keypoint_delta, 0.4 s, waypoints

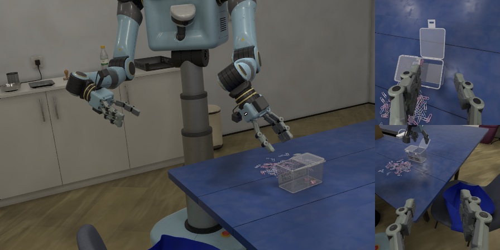R -215 332 1301, 77 44 -47, -52 1 -85, 70. L 223 405 1134, 49 81 -31, -78 25 -58, 55. Camera 548, -2 28 96, 100 9 0

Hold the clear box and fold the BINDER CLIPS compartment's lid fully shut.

R500500499500501503501500502 L486466509488503490513495507
